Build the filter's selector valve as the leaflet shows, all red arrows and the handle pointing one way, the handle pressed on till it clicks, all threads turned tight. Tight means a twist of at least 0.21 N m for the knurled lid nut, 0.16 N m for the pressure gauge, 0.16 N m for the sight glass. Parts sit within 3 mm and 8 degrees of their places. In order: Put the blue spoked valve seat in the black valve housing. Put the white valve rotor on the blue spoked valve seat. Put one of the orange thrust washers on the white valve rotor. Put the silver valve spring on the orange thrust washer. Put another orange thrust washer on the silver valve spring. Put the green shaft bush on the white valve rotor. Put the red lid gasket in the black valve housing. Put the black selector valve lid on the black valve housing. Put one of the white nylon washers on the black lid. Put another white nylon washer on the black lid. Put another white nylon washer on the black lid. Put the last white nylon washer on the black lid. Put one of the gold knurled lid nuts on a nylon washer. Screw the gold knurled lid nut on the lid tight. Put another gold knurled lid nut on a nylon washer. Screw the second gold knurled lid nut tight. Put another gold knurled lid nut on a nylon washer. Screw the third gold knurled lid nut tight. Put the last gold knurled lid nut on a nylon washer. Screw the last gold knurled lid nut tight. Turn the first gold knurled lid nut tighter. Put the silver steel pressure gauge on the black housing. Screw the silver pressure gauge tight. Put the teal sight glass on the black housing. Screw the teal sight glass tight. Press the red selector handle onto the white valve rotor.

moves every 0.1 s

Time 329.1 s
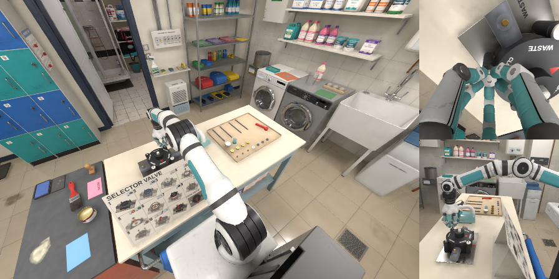C545 R416686427501600499421500439018t500484647i516494647m510514646r490514647l485495647e472592348 E467544

R502505500
R501507500
R501507500
R501507499
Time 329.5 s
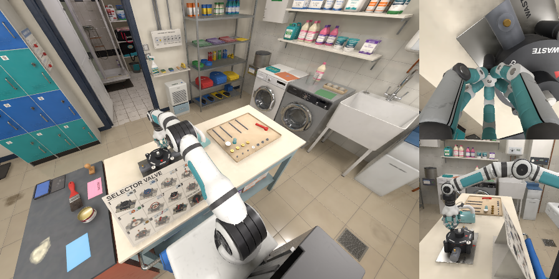C545 R416690427501600499421500438018t500484647i516494647m510514646r490514647l485495647e472594348 E467544

R502506499t499511494i486508491m491488491l516502491
hold
hold
hold
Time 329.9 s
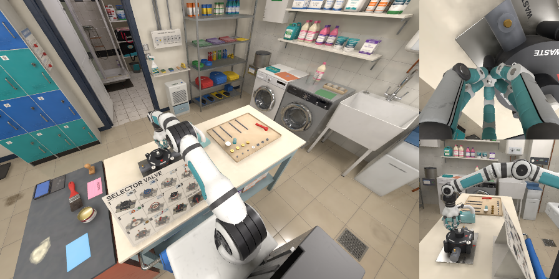C545 R416691427501600499421500439018t500484647i516495646m509514646r490514647l485494647e472595349 E467544

Rt500506497i493503496m496494496r505494496l508502496
Rt500501500i500499500m501500500r500499500l500501500
Rt500499500i501500500r500501500l499500500
Ri501500500m501500500
